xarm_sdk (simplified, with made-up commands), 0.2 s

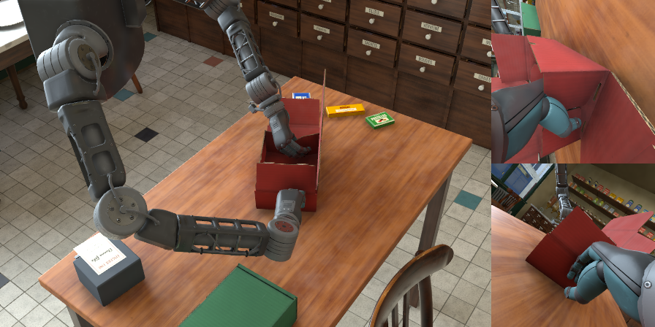R 497 -169 845, 12 56 -82, -2 83 56, 15, tips 15 31 124, 21 62 125, 4 61 124, -13 63 122. L 503 103 820, 71 10 -69, 2 99 17, 0, tips 18 -40 123, 21 -53 124, 5 -48 123, -11 -48 120. Base. Camera 597 -1230 1914, -15 75 -65, 99 16 -5
right.set_servo_cartesian([497.3, -169.1, 845.2, 145.8, 6.6, 177.2])
right.set_gripper_position(137)
right.move_thumb(15.1, 31.0, 124.0)
right.move_index(21.3, 61.7, 125.4)
right.move_middle(3.6, 61.3, 124.4)
right.move_ring(-12.8, 63.1, 121.9)
left.set_servo_cartesian([502.7, 103.1, 819.8, 166.5, 44.6, 169.0])
left.set_gripper_position(0)
left.move_thumb(18.2, -39.7, 122.6)
left.move_index(20.8, -52.9, 124.1)
left.move_middle(4.5, -47.8, 122.9)
left.move_ring(-11.5, -48.3, 120.0)
base.move(0.0, 0.0, 0.0)

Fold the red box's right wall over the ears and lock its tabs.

right.set_servo_cartesian([496.7, -166.7, 846.4, 145.4, 6.7, 177.2])
right.set_gripper_position(142)
right.move_thumb(15.3, 30.6, 124.1)
right.move_index(21.3, 61.2, 125.4)
right.move_middle(3.5, 62.4, 124.6)
right.move_ring(-12.7, 63.7, 121.9)
left.set_servo_cartesian([504.6, 106.5, 808.5, 165.7, 44.9, 168.7])
left.move_thumb(18.7, -65.9, 109.6)
left.move_index(19.6, -36.5, 116.8)
left.move_middle(4.5, -43.3, 120.9)
left.move_ring(-11.5, -48.2, 120.0)
